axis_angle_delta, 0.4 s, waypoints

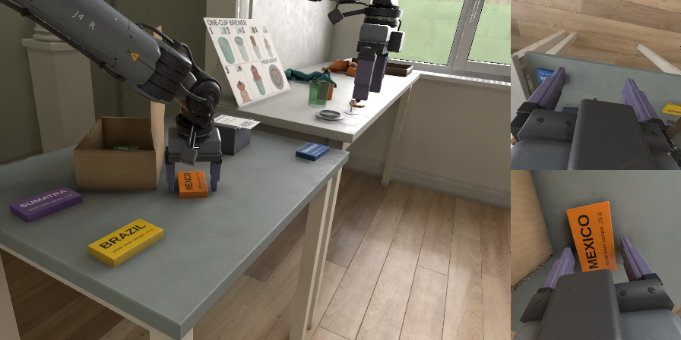R 17 13 17, -16 18 -97, 73 68 0, 76. L 279 240 222, 0 0 -100, 0 -100 0, 94. Base. Camera 453 -542 357, -43 81 -39, 87 50 8

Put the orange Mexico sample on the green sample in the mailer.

right position: 0.0 -0.1 0.1; rotation: -0.90 -0.43 0.04 0.5; gripper: 5.0
left position: 0.1 0.0 0.0
base: 0.0 0.0 0.0
